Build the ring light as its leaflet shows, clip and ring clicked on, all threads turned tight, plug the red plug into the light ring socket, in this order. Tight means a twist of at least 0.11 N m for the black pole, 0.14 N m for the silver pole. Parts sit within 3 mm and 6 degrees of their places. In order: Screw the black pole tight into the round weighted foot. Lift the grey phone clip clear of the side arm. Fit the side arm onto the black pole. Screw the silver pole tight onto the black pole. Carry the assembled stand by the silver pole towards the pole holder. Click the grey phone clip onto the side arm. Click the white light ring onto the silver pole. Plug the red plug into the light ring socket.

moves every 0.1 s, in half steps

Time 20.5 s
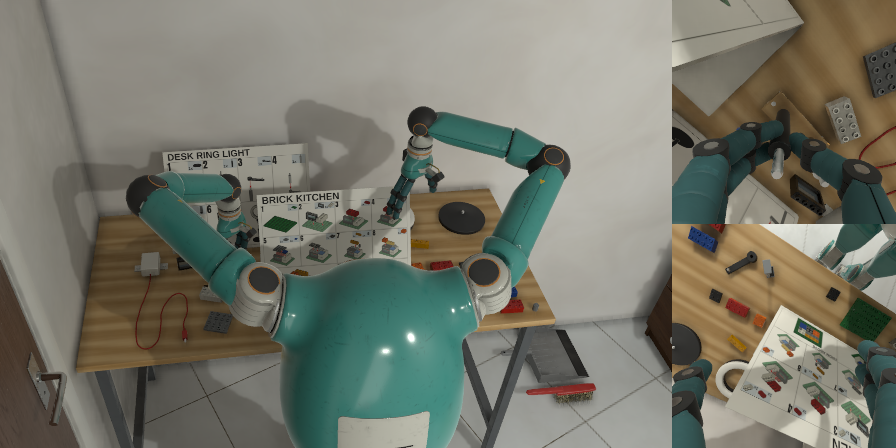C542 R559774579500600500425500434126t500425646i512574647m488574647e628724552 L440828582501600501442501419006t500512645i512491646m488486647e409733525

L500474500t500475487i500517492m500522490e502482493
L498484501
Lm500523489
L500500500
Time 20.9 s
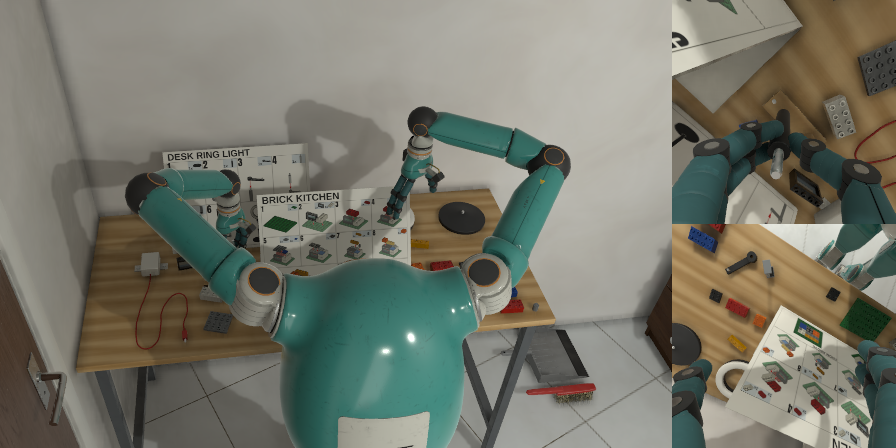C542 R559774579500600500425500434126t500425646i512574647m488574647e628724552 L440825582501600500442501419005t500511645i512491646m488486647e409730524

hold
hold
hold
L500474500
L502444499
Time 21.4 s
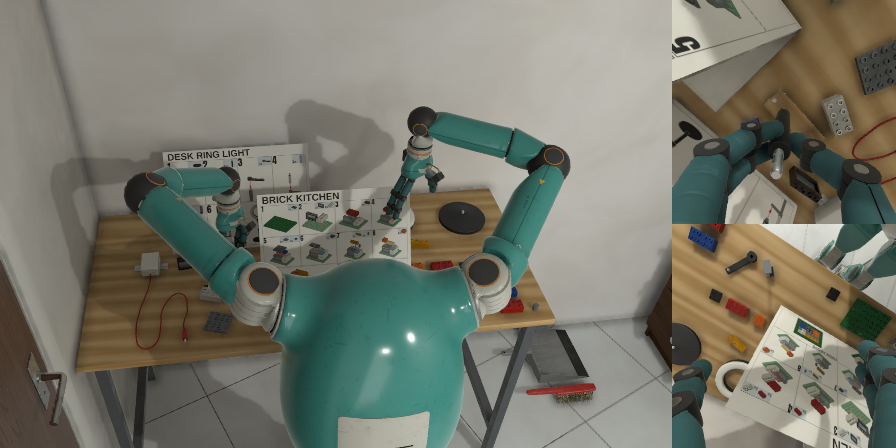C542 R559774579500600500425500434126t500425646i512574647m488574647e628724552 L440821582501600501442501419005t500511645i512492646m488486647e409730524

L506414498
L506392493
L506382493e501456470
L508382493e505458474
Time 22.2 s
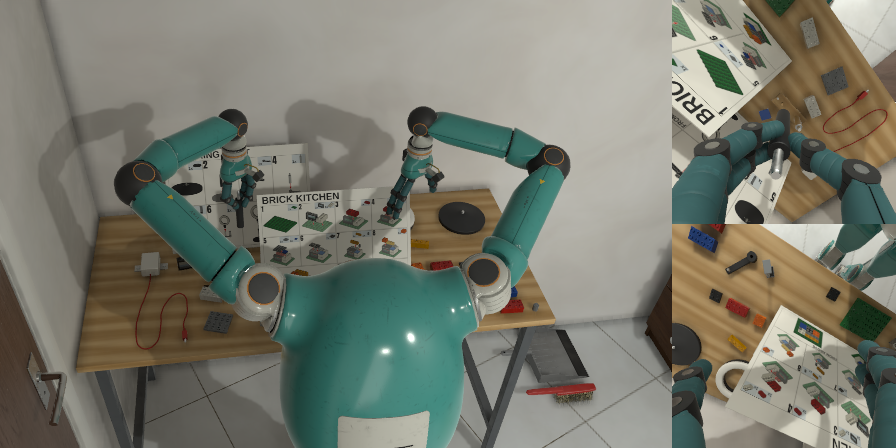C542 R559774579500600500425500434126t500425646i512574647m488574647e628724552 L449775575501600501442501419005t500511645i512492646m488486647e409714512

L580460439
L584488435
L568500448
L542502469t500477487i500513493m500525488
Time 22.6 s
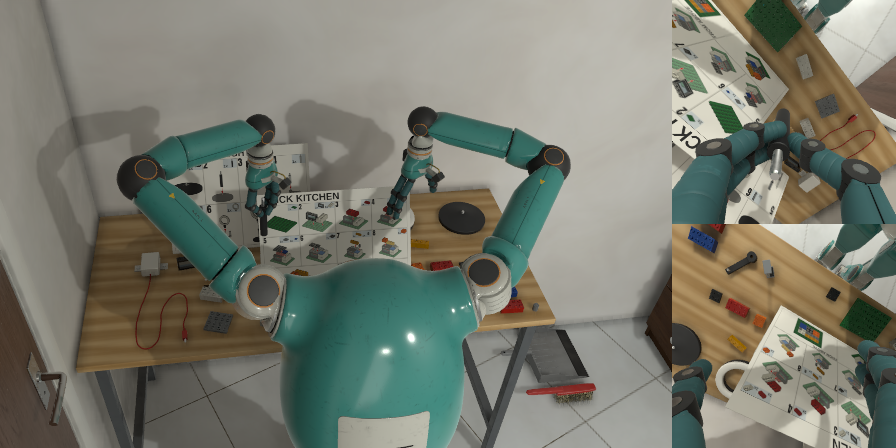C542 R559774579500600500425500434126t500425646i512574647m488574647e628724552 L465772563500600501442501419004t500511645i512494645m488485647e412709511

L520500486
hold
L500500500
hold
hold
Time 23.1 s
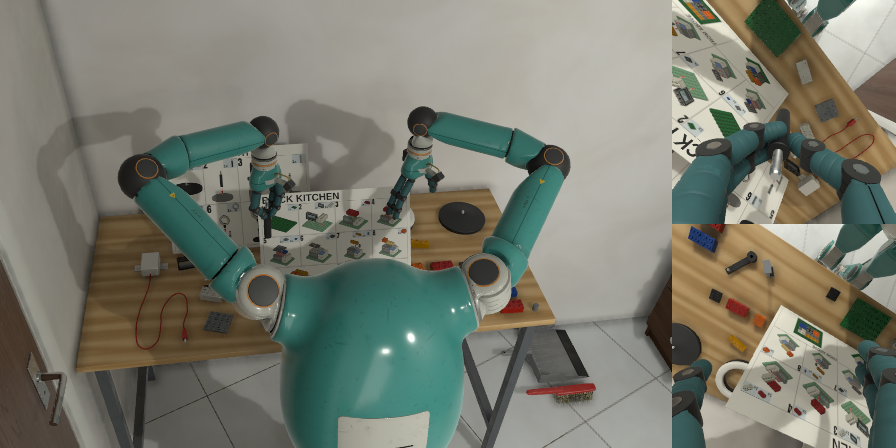C542 R559774579500600500425500434126t500425646i512574647m488574647e628724552 L467772562501600500442501419004t500511645i512494645m488485647e413708511

Li500512494 B501498497
B502493491
B504488483
B506483477
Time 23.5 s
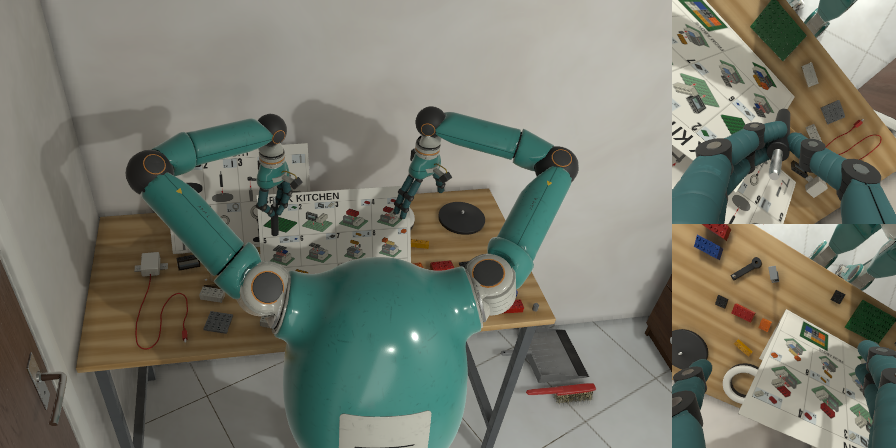C542 R566774579500600500422500437126t500425646i512574647m488574647e632724550 L473772565501600500439501421004t500511645i512494645m488485647e416709515

B508479471
B509475466
B509471461
Li500510495m500526487 B510468458
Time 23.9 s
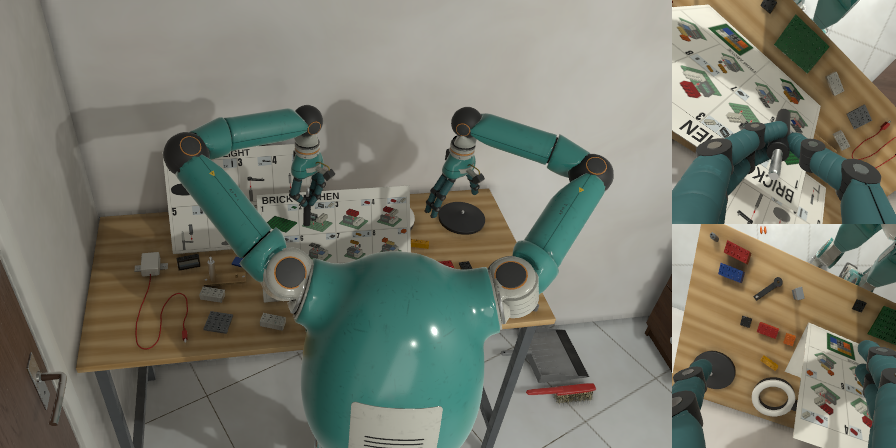C542 R588774579500600500416500446126t500425646i512574647m488574647e650724544 L495772576501600500430501428003t500511645i512495645m488485647e431709531

B511466454
B511465452
B511464450
B512463449
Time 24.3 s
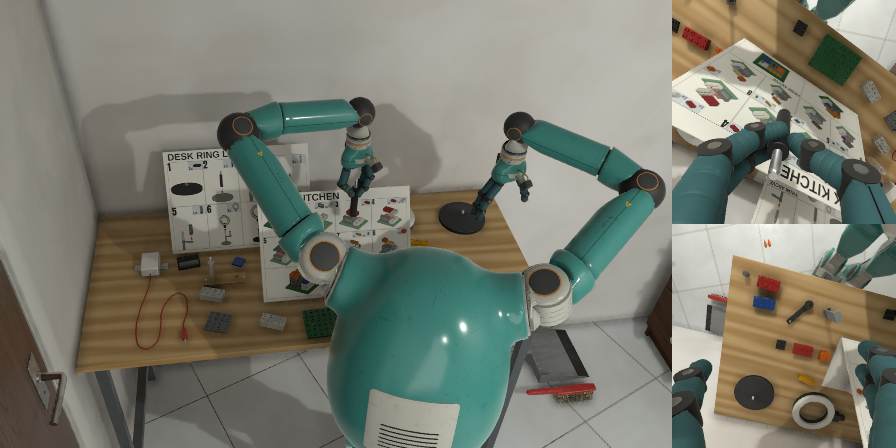C542 R618774575500600500409500459126t500425646i512574647m488574647e674724531 L526772586501600500420501440003t500511645i512495645m488485647e456708551

B512463450
B511464451
B511466453
B510468456
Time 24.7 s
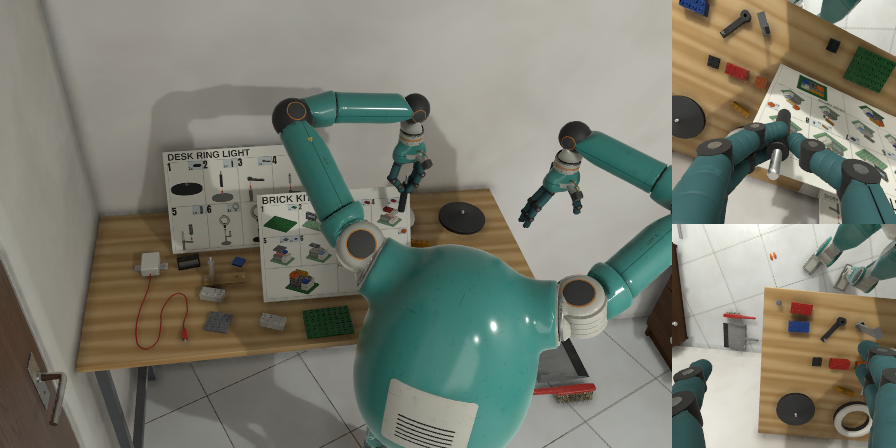C542 R645774568500600500404500472126t500425646i512574647m488574647e696724515 L554772591501600500413501451003t500510645i512495644m488485647e483708568

B509471460
B509474464
Li500509496m500527486 B508478470
B506482476
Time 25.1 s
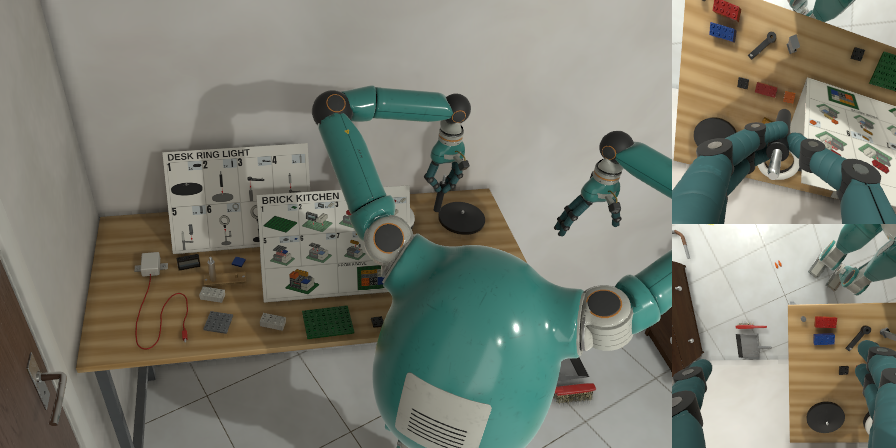C542 R668774559500600500401500483126t500425646i512574647m488574647e711724501 L580772592501600500408501461003t500510645i512495644m488485647e505708577

B505486481
B503491488
B501496495
hold
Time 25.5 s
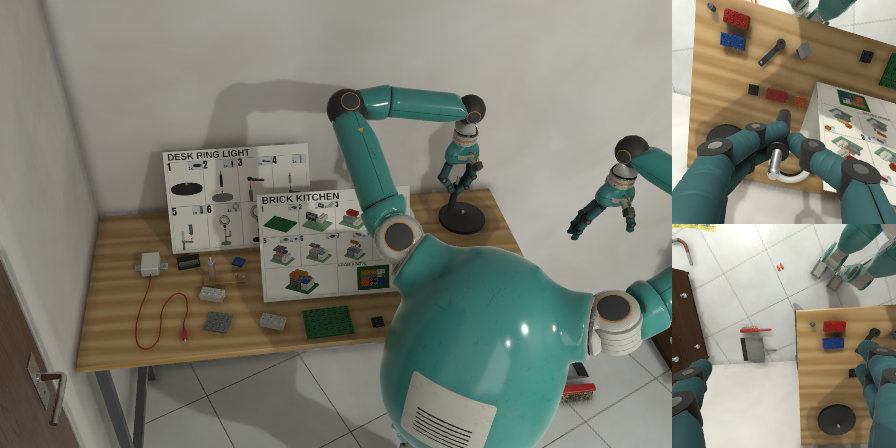C542 R673774555500600500401500486126t500425646i512574647m488574647e716724495 L587772592501600500407501464003t500510645i512496644m488485647e514708579

Li500508497
hold
hold
L510512520500484500500
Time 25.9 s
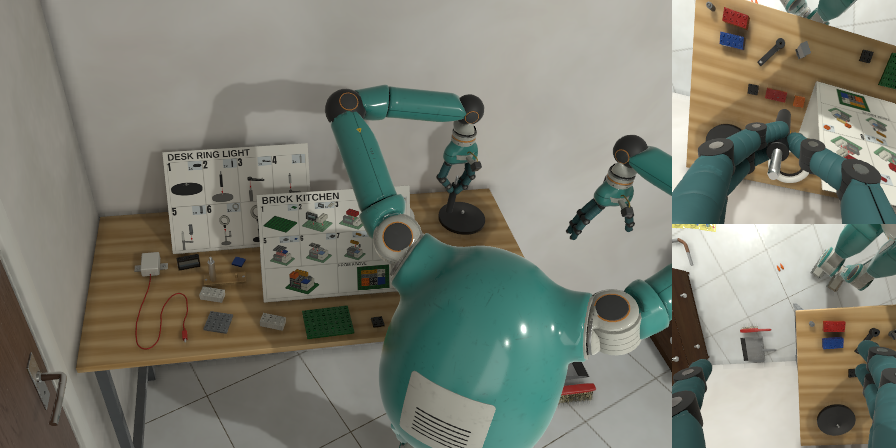C542 R673774556500600500401500486126t500425646i512574647m488574647e716724495 L587772592501600500407501463003t500510645i512496645m488485647e513708579

L518528542500464500500
L528542562499440503500
L535548574501422502500e559504525
L535548574501414502500e560504522
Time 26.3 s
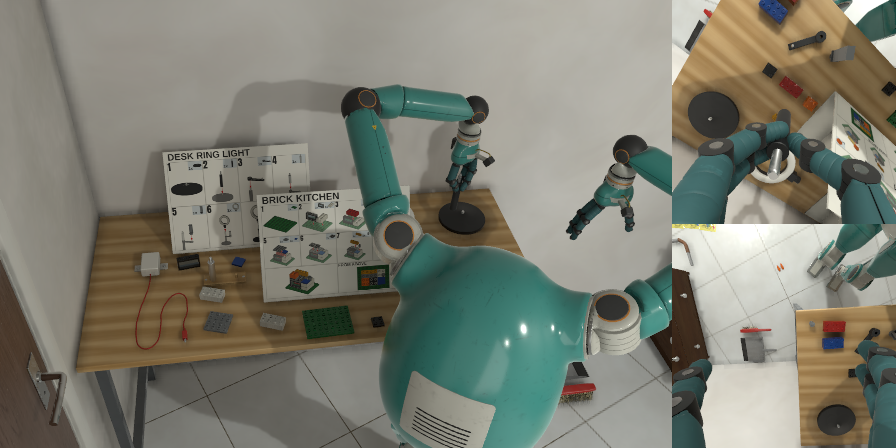C542 R673774556500600500401500486126t500425646i512574647m488574647e716724495 L593781607500600499436499423003t500510645i512496645m488485647e522710584

L533544569503412501500i500506497m500528485e557506519
L530542566503412501500
L529542564503414501500
L528542562503414503500
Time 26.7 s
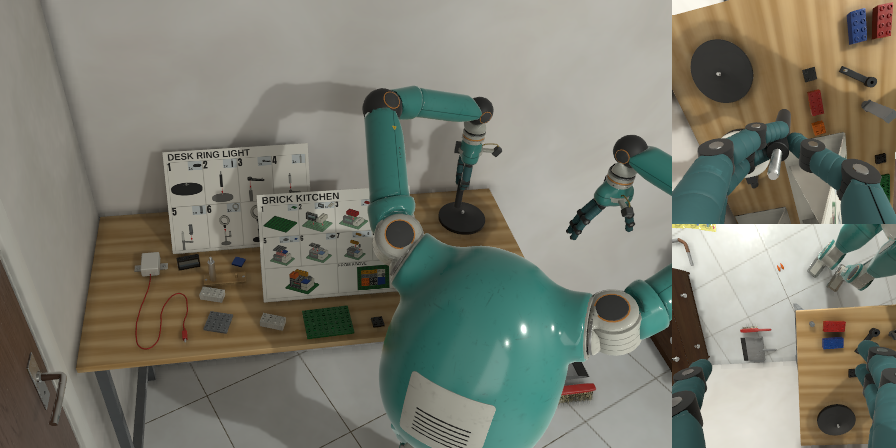C542 R673774556500600500401500486126t500425646i512574647m488574647e716724495 L599791622498600499497499400003t500510645i512496645m488485647e535713589

L530542561503412503500e563518514
L531542563503412503500e565524513
L530542566505414502500e565534513
L530546568505414502500e563552519
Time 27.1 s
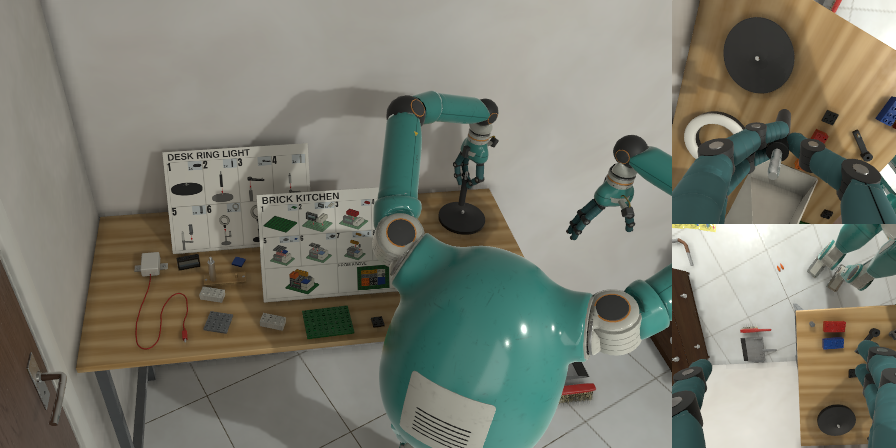C542 R673773556500600500401500486126t500425646i512574647m488574647e716724495 L606800636497600499560501420003t500510645i512496645m488485647e550719592

L533546569504414500500e565566518
L529554564503426501500e566574515
L527544560504442500500e564574510
L522548552503450503500e564586505
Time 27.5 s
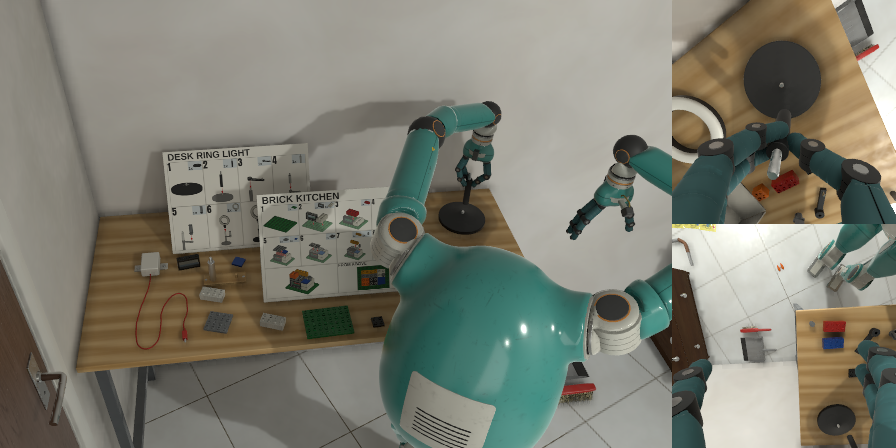C542 R673774556500600500401500486126t500425646i512574647m488574647e716724495 L611809649496600499590503457003t500510645i512496645m488485647e565735596

L514544531503470501500
L504538511502490499500
L499520503t500478488i500505498m500529484
L500506500
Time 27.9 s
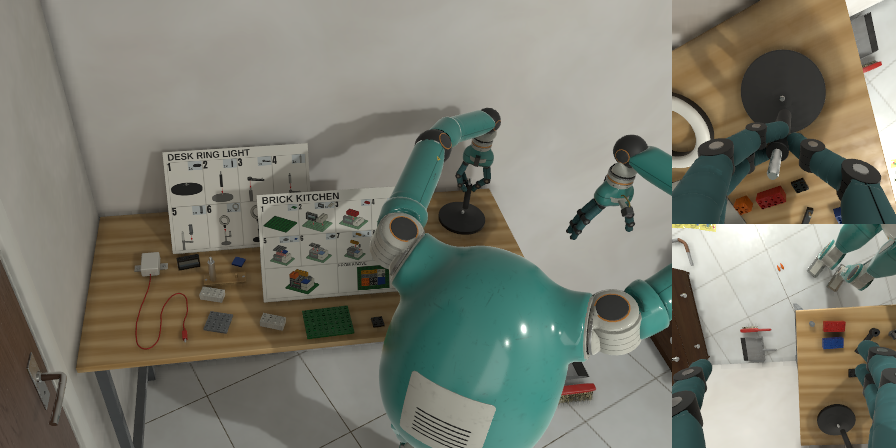C542 R673774556500600500401500486126t500425646i512574647m488574647e716724495 L613817653496600499595503470003t500510645i512496645m488485647e570745596

hold
hold
L502504516501500504500
L503504529504500505500
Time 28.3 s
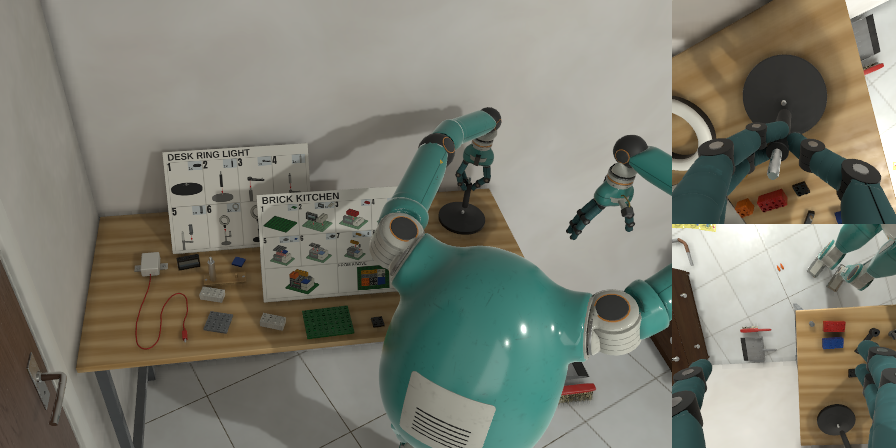C542 R673774556500600500401500486126t500425646i512574647m488574647e716724495 L613817654495600500595505470003t500510645i512496645m488485647e572747595

L503510518
L502510506
L500514500
L498516501
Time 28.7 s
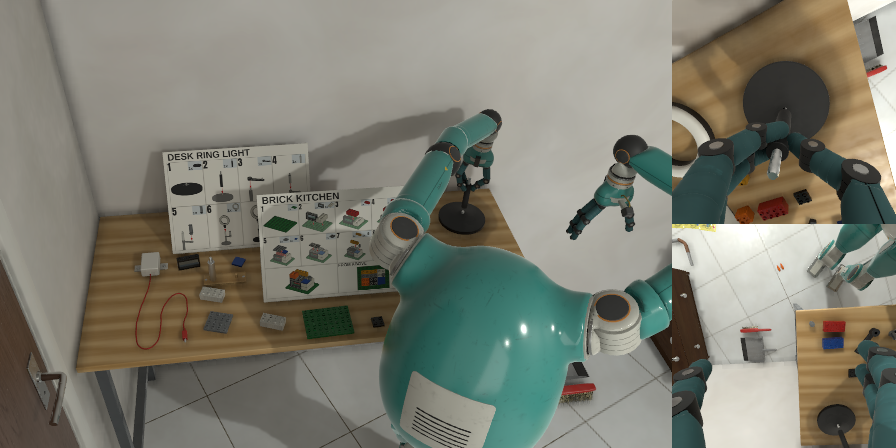C542 R673774556500600500401500486126t500425646i512574647m488574647e716724495 L613820657494600501595506470003t500510645i512496645m488485647e577753594

L501514502
L503510501i500504499
hold
hold
hold
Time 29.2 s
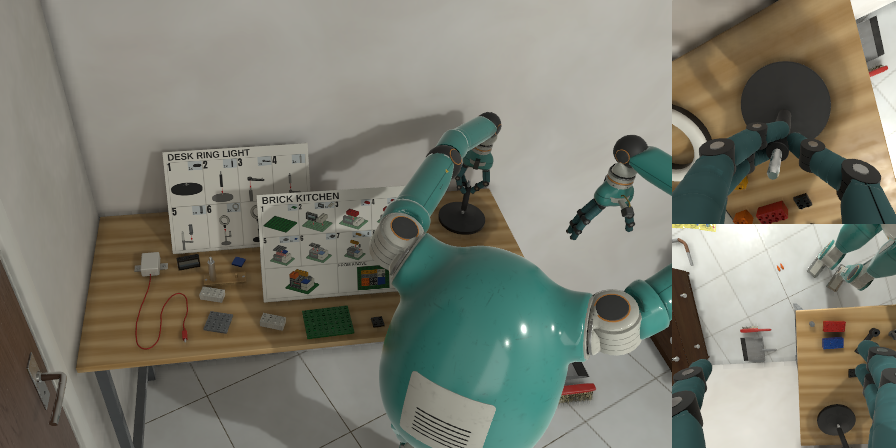C542 R673774556500600500401500486126t500425646i512574647m488574647e716724495 L613822657494600501595506470003t500510645i512496645m488485647e577755593

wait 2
L498502501
L496504500
L497506499
L500506500
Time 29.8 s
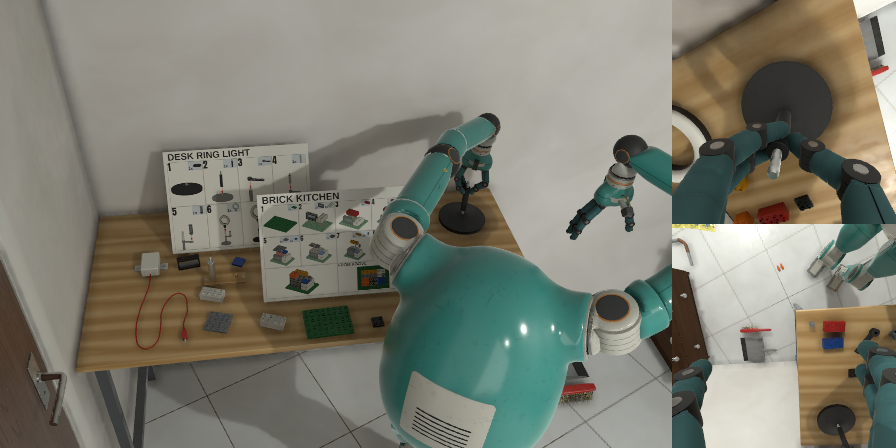C542 R673774556500600500401500486126t500425646i512574647m488574647e716724495 L613823657494600501595506470003t500510645i512496645m488485647e577755594

L500508500
L500508500
L500508500
L500508500
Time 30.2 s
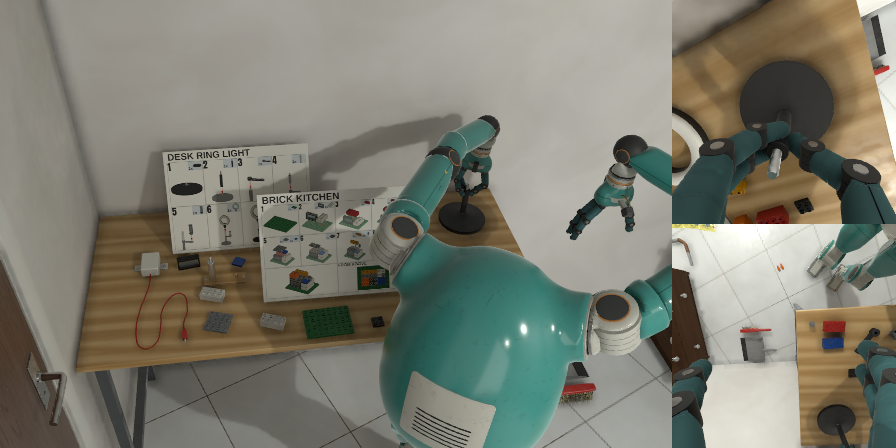C542 R673774556500600500401500486126t500425646i512574647m488574647e716724495 L613825657494600501595506470002t500510645i512496645m488485647e577756594

L500508500
L498510501i500502499
L500500500
L498500501
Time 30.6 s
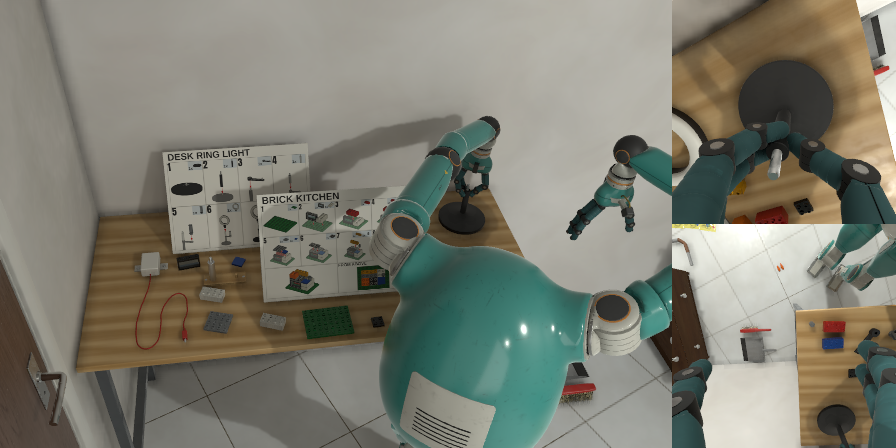C542 R673774556500600500401500486126t500425646i512574647m488574647e716724495 L613825657494600501595506470002t500510645i512496645m488485647e577756594

hold
hold
hold
hold
L498500501500508500500
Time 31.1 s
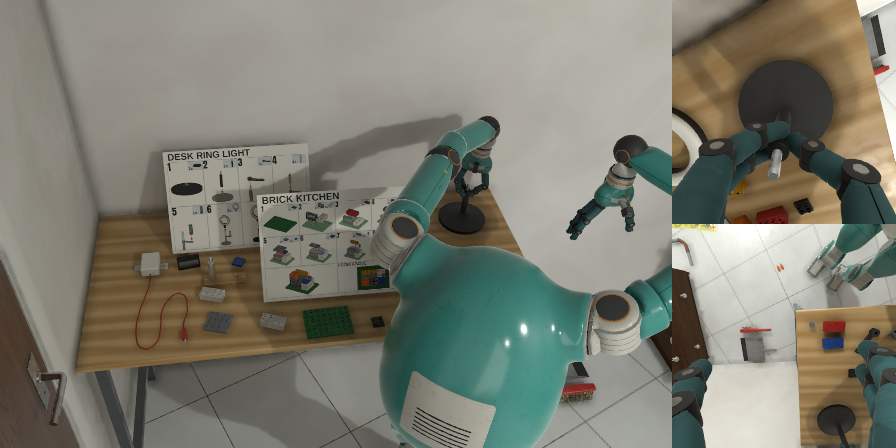C542 R673774556500600500401500486126t500425646i512574647m488574647e716724495 L613825657494600501595506470003t500510645i512496645m488485647e577756594

L497502499500548500500
L497502497499592498500
L495502498499612498500t500478489m500529483
L494502496499616498500e468476510
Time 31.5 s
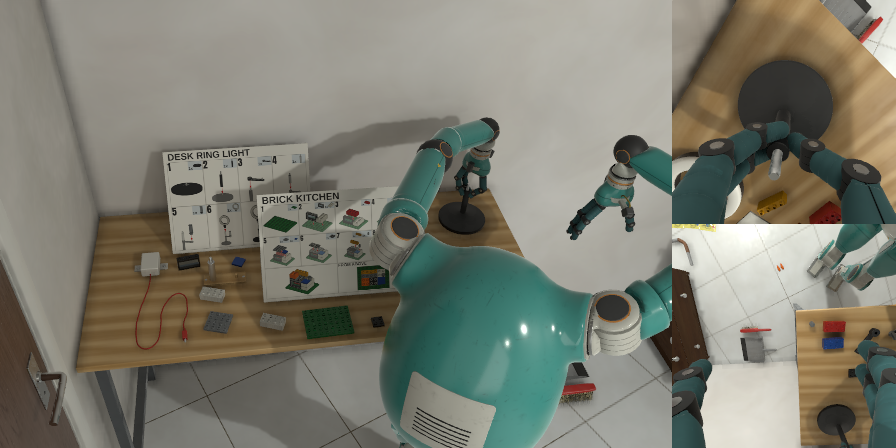C542 R673774555500600500401500486126t500425646i512574647m488574647e716724495 L613825656496600504563506423002t500511645i512496645m488485646e571752596

L493502498499616498500
L493502498499616498500
L491502499499616498500t500478488i500501500
L492502501499616498500e473496508
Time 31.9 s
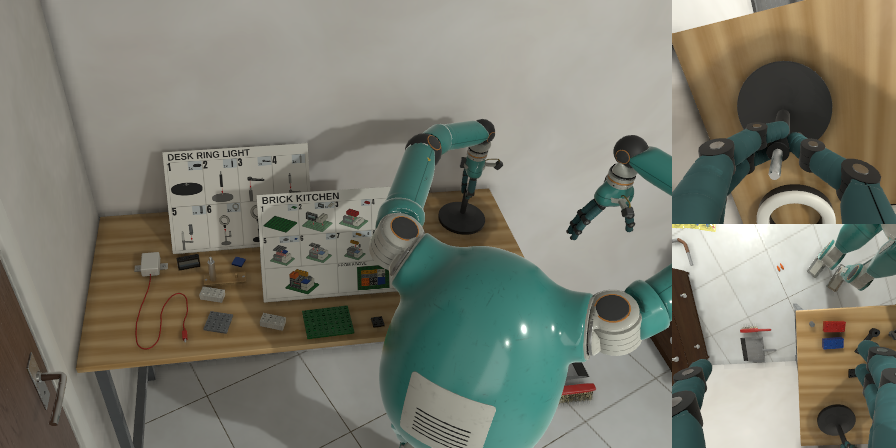C542 R673774556500600500401500486126t500425646i512574647m488574647e716724495 L612825655500600506481506402003t500511645i512496645m488485646e564750598

L491502504500616500500e481500505
L491500504500616500500e482508505
L491500505499618498500e488514502
L492500507499616498500e496518501
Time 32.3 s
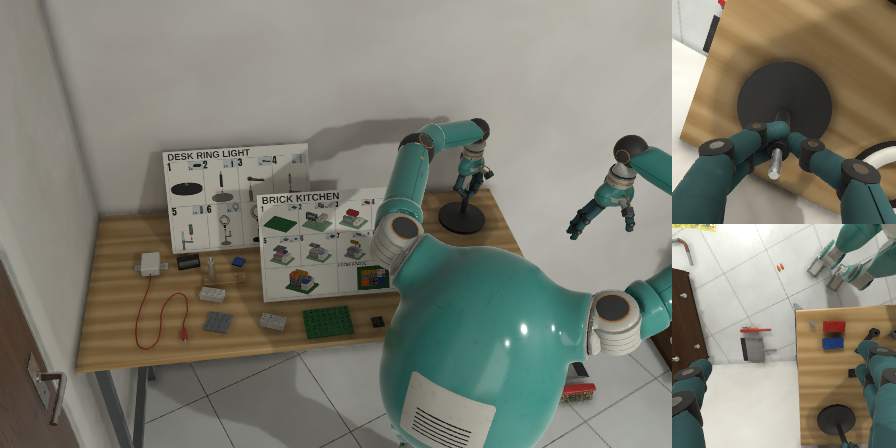C542 R673774556500600500401500486126t500425646i512574647m488574647e716724495 L611825655505600503412506452003t500510645i512496645m488485646e560751599

L495500508499616498500e506520500
L497502508499616498500e516522498
L499502509499614498500
L499502509499610498500
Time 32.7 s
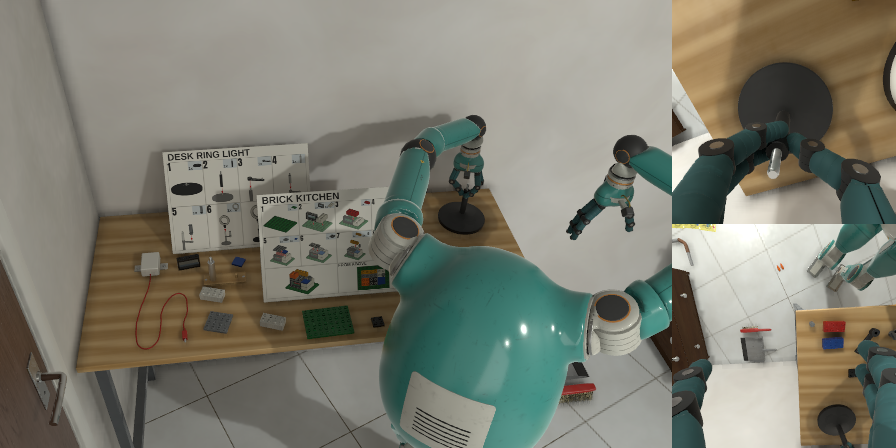C542 R673773555500600500401500486126t500425646i512574647m488574647e716724495 L610825656505600498407506536003t500510645i512496645m488485646e563755599

L501502508499606498500
L503502507499604498500
L502502506501586497500
L503502503501560497500e558522473
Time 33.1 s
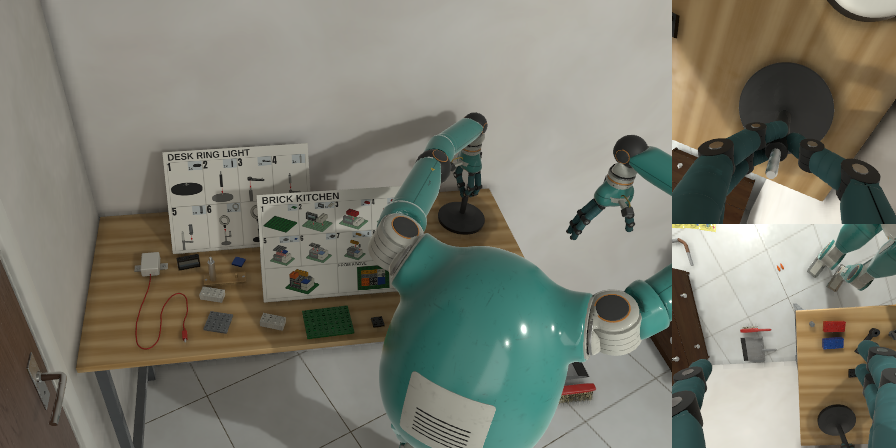C542 R673774555500600500401500486126t500425646i512574647m488574647e716724495 L610825657503600494456506589003t500510644i512495645m488484646e572760596

L503502501500542500500
L502502499500522500500t500480490i500503499m500529484
L500502500
hold
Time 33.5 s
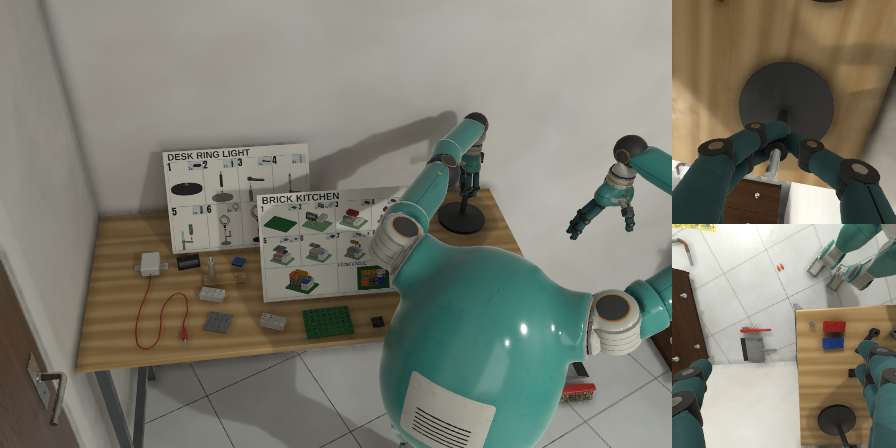C542 R673774556500600500401500486126t500425646i512574647m488574647e716724495 L610825657502600494474506596003t500510645i512495645m488484646e578762593

hold
Lt500480489m500530483
hold
R500502500e504514505 Le487494509
Re508522510 L500500500e467486519
R500504500 Le465486520
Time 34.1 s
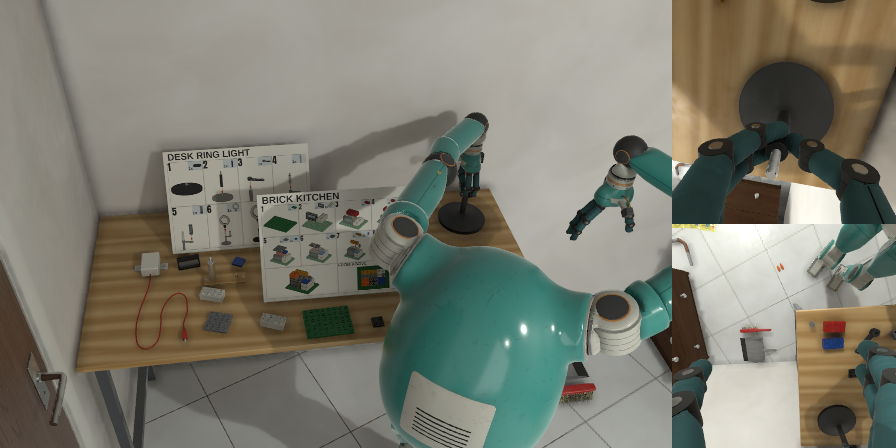C542 R673774556500600500401500486126t500425646i512574647m488574647e717726496 L610825657502600494474506596003t500510644i512495645m488485646e575761595

R500504500e505518509 Le472490517
R498504501e506522510
R500508500e506522510 L500498500e479492512
R500508500e506522510 Le479492512
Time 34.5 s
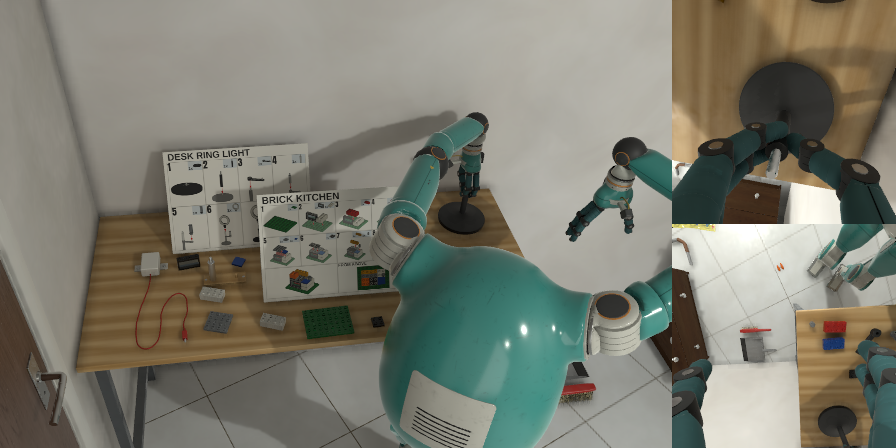C542 R673775556500600500401500486126t500425646i512574647m488574647e718731498 L610826657502600494474506596003t500510644i512495645m488484646e570759598

R498506501e506522510 Le480494514
R500506500e506522510
R500510500e506522510 Le483496513
R500510500e506522510
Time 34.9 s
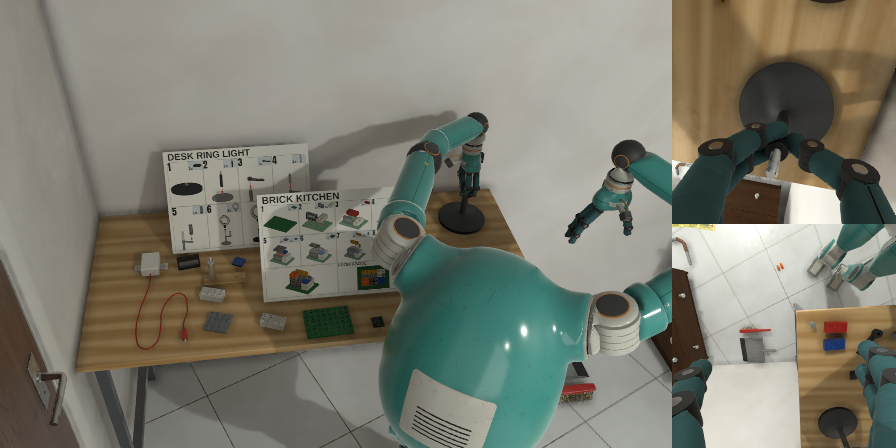C542 R673777556500600500401500486126t500425646i512574647m488574647e720736500 L610826657502600494474506596003t500510644i512495645m488484646e566758601

R500510500e506524510 L500498500502500499500
R500510500e504524511 Le483498513
R498510501e505524513 Le489500511
R500512500498500501500e505524513 Le491500510
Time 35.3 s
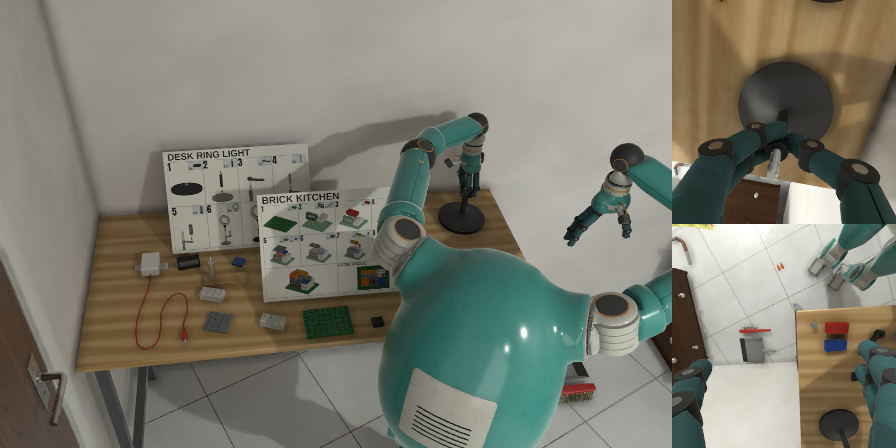C542 R673780556500600500401500487126t500425646i512574647m488574647e721741503 L610826657502600495474506596003t500510644i512495645m488484646e562758603

R500510500e504524511 Le491500510
R500510500e506524510 L501498502e491502510
R500512500e506524510 Le491502510
R500510500e504524511
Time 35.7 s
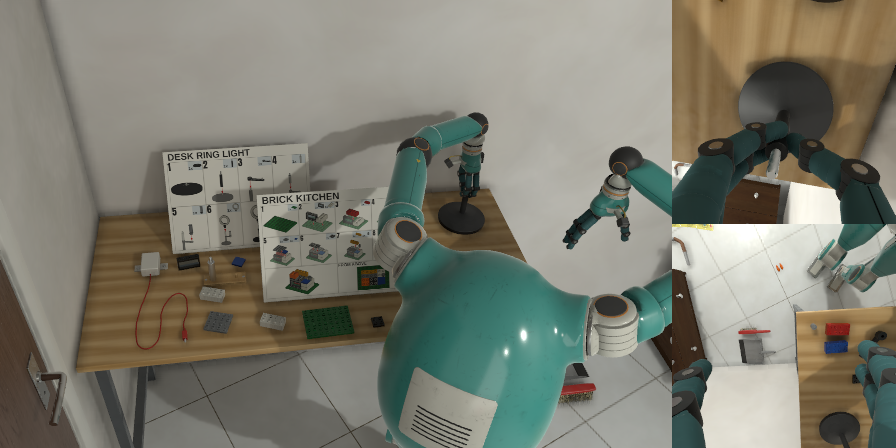C542 R673782556500600499401500487126t500425646i512574647m488574647e722746505 L610826657502600495474506596003t500510644i512495645m488484646e560758606

R500510500e504522509 Le492502507
R500512500e504522509 Le492504507
R500512500e504522509
R498510501e504522509
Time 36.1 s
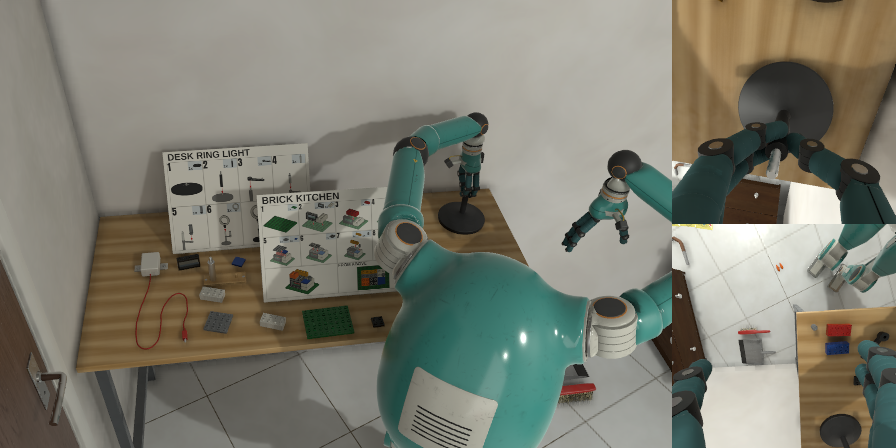C542 R673784556500600500401500487126t500425646i512574647m488574647e723751507 L610826657502600494474506596003t500510644i512495645m488484646e558759607

R500510500e502520510 L499498503
R500510500e502520510
R500508500e503520507
R500508500e504518505
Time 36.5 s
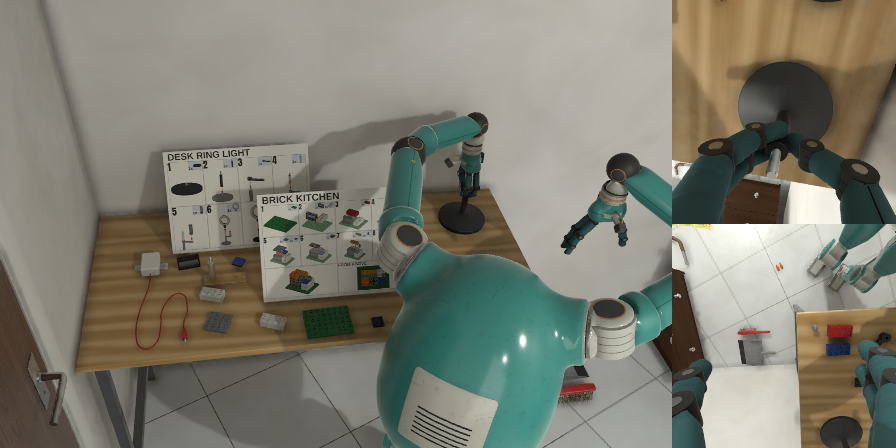C542 R673786556500600500401499487126t500425646i512574647m488574647e723756509 L610826657502600494474506596003t500510644i512495645m488484646e557759608

R500508500e502516506
R500508500e501516508
Re502514506
R498504501
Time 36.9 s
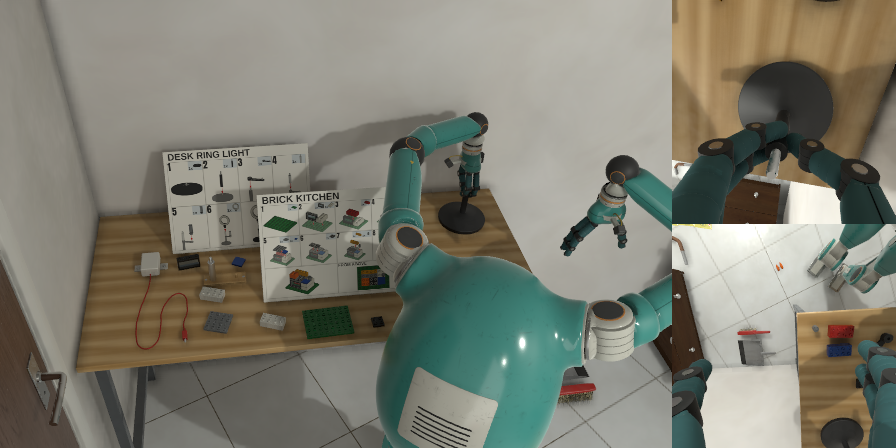C542 R673788556500600499401499487126t500425646i512574647m488574647e724759511 L610826657503600494474506596003t500510644i512495645m488484646e556760609

R497504499502500499500e498512507
R499506498e501514504
Re500510504
hold
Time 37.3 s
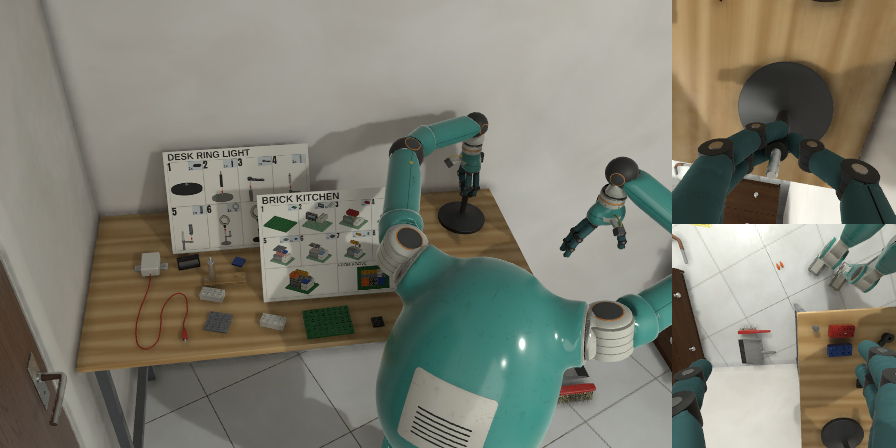C542 R673788555500600500401500487126t500425646i512574647m488574647e724761512 L610826657502600494474506596003t500510644i512495645m488484646e556761609

hold
hold
Lt500488495i500501500m500519492
L500500500t500498499i500501500m500503499
Lt500501500i500499500m500499500
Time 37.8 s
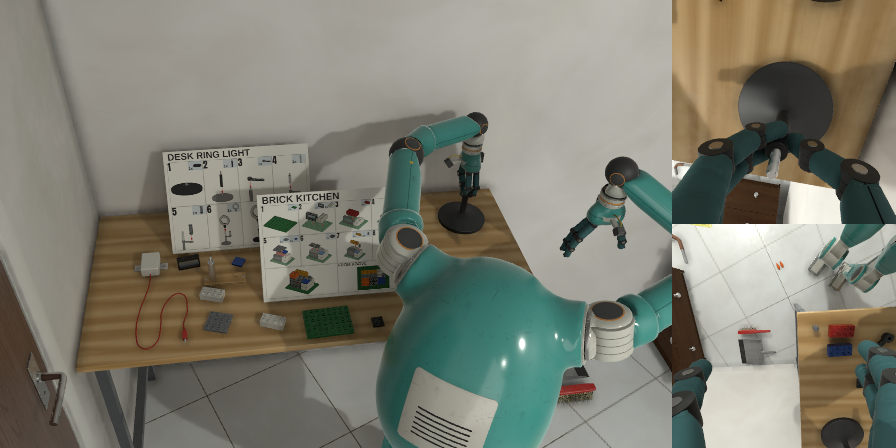C542 R673788556500600500401500487126t500425646i512574647m488574647e724761512 L610826657503600494474506596003t500510645i512495645m488484646e556761609

Lt500503500i500497500m500498500
L500502500t500503500i500496500m500498500
Lt500506500i500490500m500496499
Lt500506500i500486501m500496499
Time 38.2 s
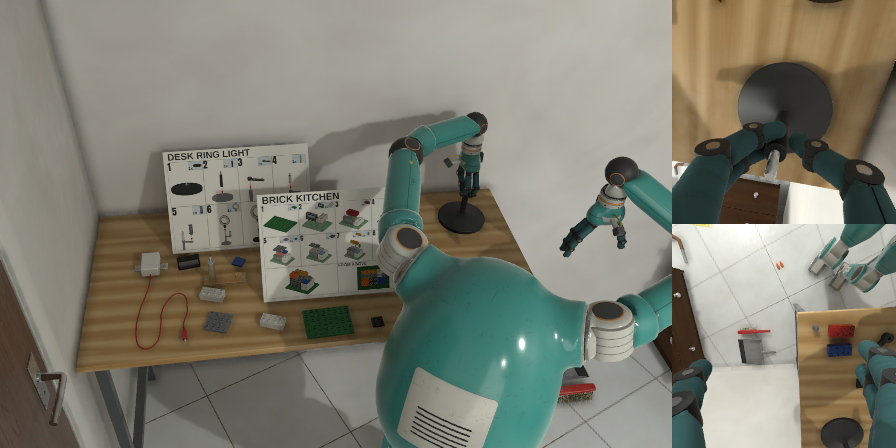C542 R673789556500600500401500487126t500425646i512574647m488574647e724761512 L610826658503600494474506596011t500514645i512493645m488479647e556761609

Lt500505500i500485501m500496499
Li500487501m500498500
Li500496501m500502500
Li500502501m500505501
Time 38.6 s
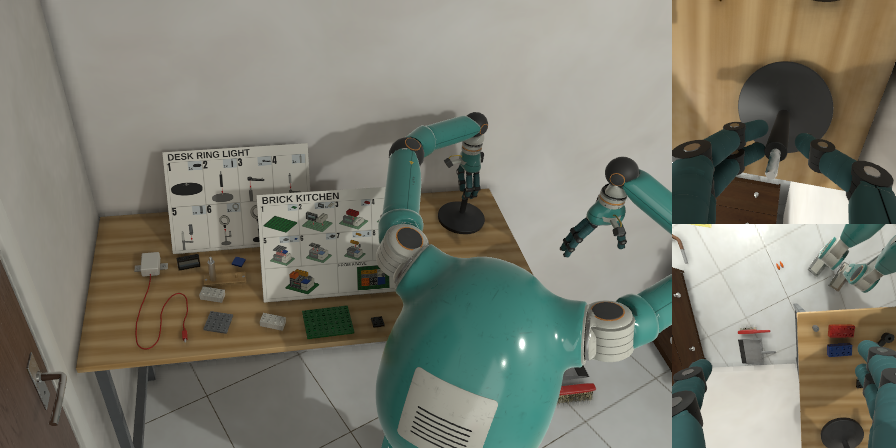C542 R673789556500600500401500487126t500425646i512574647m488574647e724761512 L610826658503600494474506596025t500519645i512477646m488476646e556761609

hold
L499500498501482502500t500501500
L500500496501436504500m500502500
L500500496504398505500e487488499
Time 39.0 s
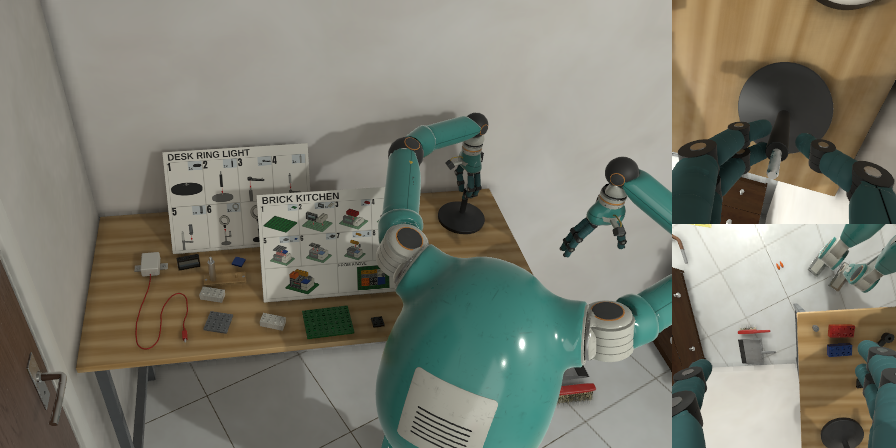C542 R673789556500600500401500487126t500425646i512574647m488574647e724761512 L610826657502600495453505588021t500519645i512481647m488481647e555760609

L501500497504386505500
L501498497502384506500e499484496
L501500497502384506500
L500500496502384506500e507484497
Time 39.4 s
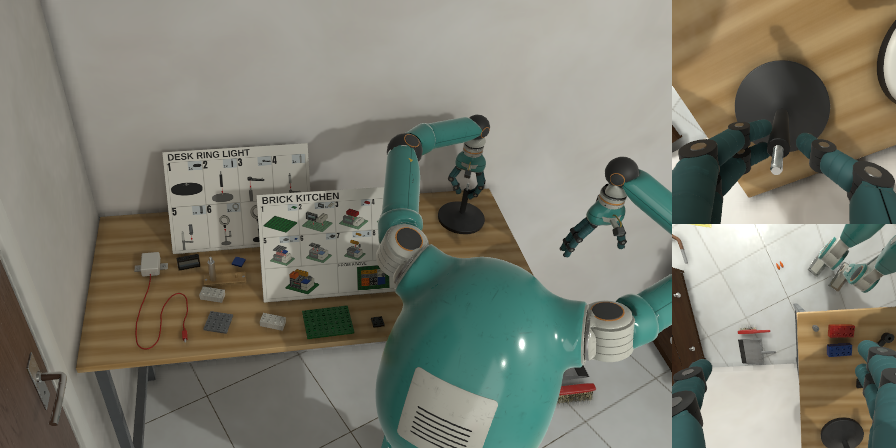C542 R673789556500600500401500487126t500425646i512574647m488574647e724761512 L610826657501600499405502531021t500520645i512481647m488481647e554757609

L500500496500384504500
L501500497501384502500e507486497
L501502497501382502500
L501500497500382500500
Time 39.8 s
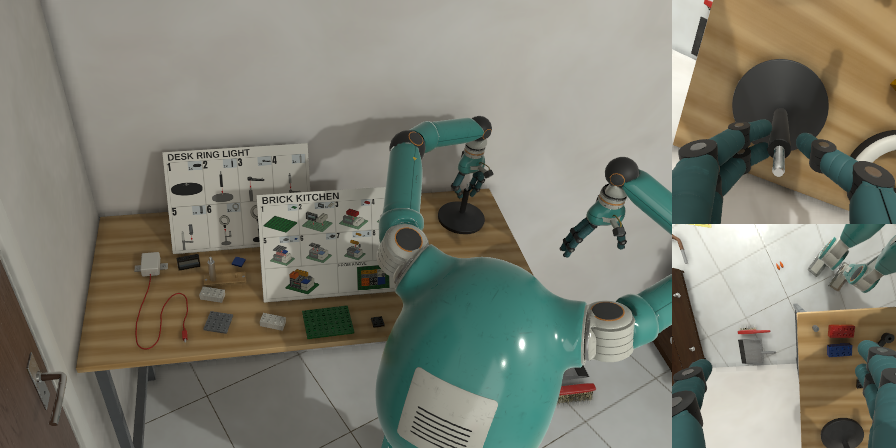C542 R673789556500600500401500487126t500425646i512574647m488574647e724762512 L611826656500600500422500437021t500520645i512481647m488481647e556754608

L502498499500384500500e506490498
L502500499501384502500
L504500499501384502500e511486496
L504502499501384502500
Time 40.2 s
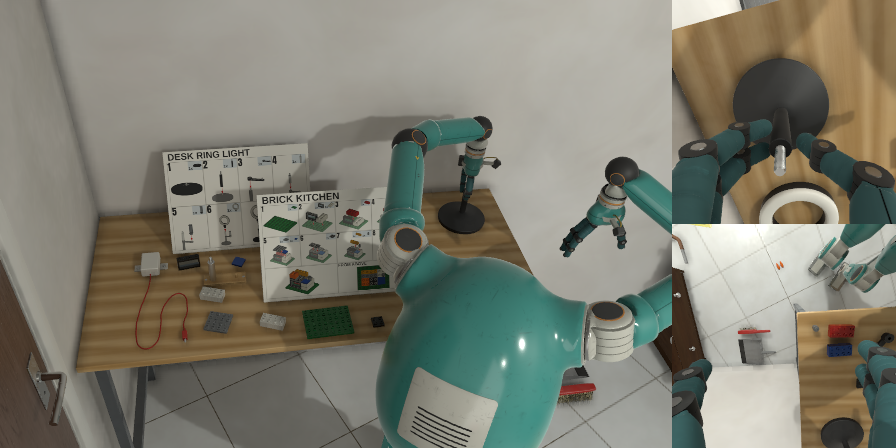C542 R673789556500600500401500487126t500425646i512574647m488574647e724761512 L611826656500600500499500400021t500520645i512481647m488481647e557752607

L503500501501384502500
L503500501501382502500e509492496
L503498501501382502500
L501500502501384502500e513488495
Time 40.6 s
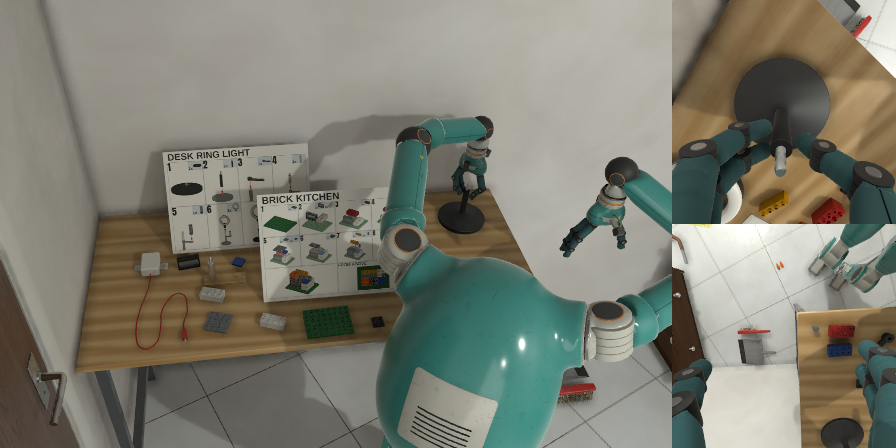C542 R673789556500600500401500487126t500425646i512574647m488574647e724762512 L612826656500600499577500437021t500520645i512481647m488481647e560750607

Re498506505 L501502504501384502500
L501500504503384501500t500496501i500505500m500506500
L499502503501384502500e513488495
L499496503500402500500i500505500m500506500
